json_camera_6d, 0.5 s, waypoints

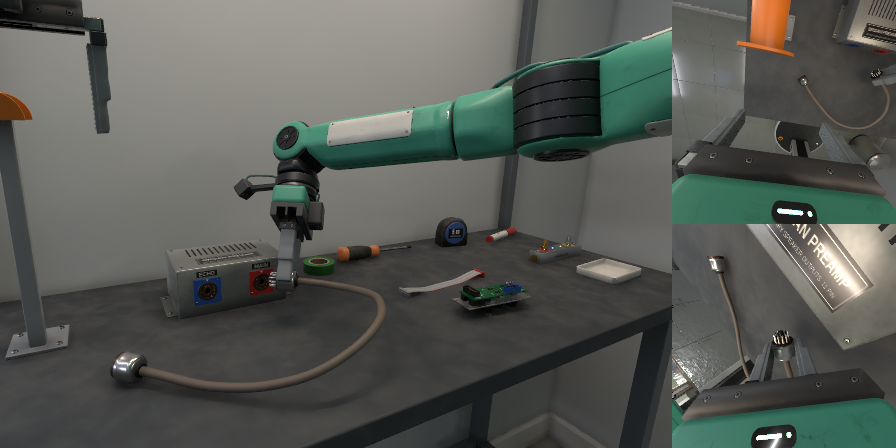R -71 76 614, -7 94 -34, 7 34 94, 30. L -265 -88 354, -2 97 24, 87 -10 48, 110. Camera 290, 2 -97 -24
{"right": {"position": [-0.071, 0.076, 0.614], "rotation": [-0.995, -0.042, 0.090, 0.070, 0.344, 0.937], "gripper": 0.030}, "left": {"position": [-0.265, -0.088, 0.354], "rotation": [-0.488, -0.216, 0.846, 0.873, -0.099, 0.478], "gripper": 0.110}}

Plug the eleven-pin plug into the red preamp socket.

{"right": {"position": [-0.077, 0.079, 0.619], "rotation": [-0.917, -0.115, 0.381, 0.259, 0.554, 0.791], "gripper": 0.000}, "left": {"position": [-0.265, -0.088, 0.354], "rotation": [-0.488, -0.217, 0.846, 0.873, -0.098, 0.478], "gripper": 0.110}}
